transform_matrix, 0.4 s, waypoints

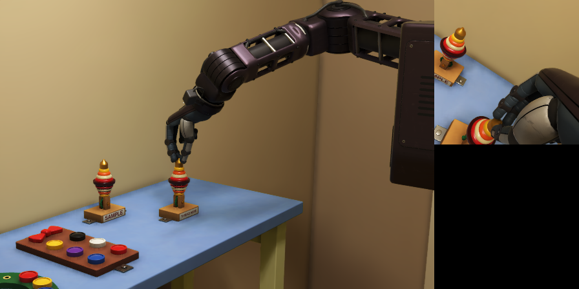R 576 -69 119, 1 5 -100, 98 -21 0, 5, tips 13 31 104, 20 48 106, 5 49 105, -8 34 55, -18 33 50. Camera -171 938 424, 54 -82 -22, -83 -55 2
matrix: 0.207 0.978 0.013 0.576 0.977 -0.207 0.052 -0.069 0.053 0.003 -0.999 0.119; gripper: 0.005; thumb: 0.013 0.031 0.104; index: 0.020 0.048 0.106; middle: 0.005 0.049 0.105; ring: -0.008 0.034 0.055; little: -0.018 0.033 0.050

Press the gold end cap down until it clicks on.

matrix: 0.207 0.978 0.011 0.576 0.977 -0.207 0.050 -0.069 0.051 0.000 -0.999 0.112; gripper: 0.004; thumb: 0.012 0.031 0.104; middle: 0.005 0.048 0.105; little: -0.017 0.033 0.049
